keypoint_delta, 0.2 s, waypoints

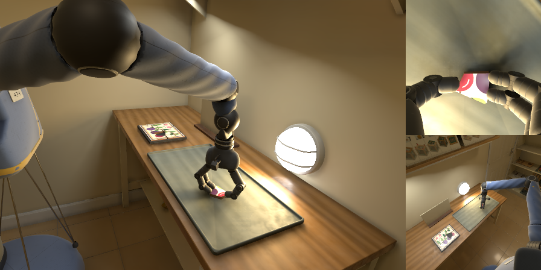R 90 502 737, 0 100 0, -89 0 46, 42, tips 0 -32 159, 15 31 160, -15 32 160. Base. Camera 519, 3 37 93, 100 -7 0

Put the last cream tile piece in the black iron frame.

R500490500487500507513500494t500505498i500497499m500496499 B500500500
